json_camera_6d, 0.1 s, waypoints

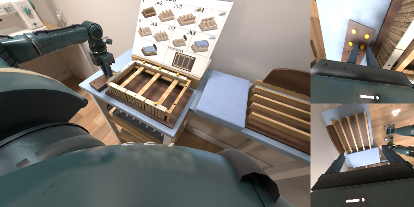R 490 -114 232, 0 62 78, -52 67 -53, 110. L -248 -155 644, 0 62 78, 86 41 -32, 24. Base. Head 31 52. Camera 461, 0 -62 -78
{"right": {"position": [0.490, -0.114, 0.232], "rotation": [0.856, 0.402, -0.326, -0.518, 0.671, -0.531], "gripper": 0.110}, "left": {"position": [-0.248, -0.155, 0.644], "rotation": [0.518, -0.669, 0.533, 0.855, 0.406, -0.322], "gripper": 0.024}, "base": [0.000, 0.000, 0.000], "head": [0.548, 0.900]}

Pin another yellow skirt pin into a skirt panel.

{"right": {"position": [0.490, -0.114, 0.232], "rotation": [0.857, 0.401, -0.324, -0.516, 0.679, -0.523], "gripper": 0.110}, "left": {"position": [-0.248, -0.145, 0.657], "rotation": [0.513, -0.669, 0.537, 0.858, 0.405, -0.315], "gripper": 0.024}, "base": [0.000, 0.000, -0.001], "head": [0.545, 0.896]}
